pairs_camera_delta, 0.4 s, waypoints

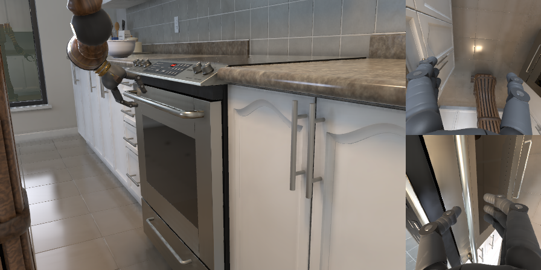R -240 -140 1363, 66 58 47, -59 79 -14, 43, tips 0 -33 145, 23 28 146, 0 28 146, -23 28 146. L -1025 -256 1152, 3 97 24, 89 -13 44, 126, tips 0 76 145, 23 -74 147, 0 -74 147, -23 -74 147. Camera 975, -3 -97 -24

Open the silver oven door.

R: position x=+29 y=+16 z=+21 rotation rx=+0.6 ry=-0.1 rz=-0.3 grip=-2 thumb thumb_x=+0 thumb_y=+4 thumb_z=+0 index index_x=+0 index_y=+0 index_z=+0 middle middle_x=+0 middle_y=+0 middle_z=+0 ring ring_x=+0 ring_y=+0 ring_z=+0 | L: position x=+1 y=+0 z=+0
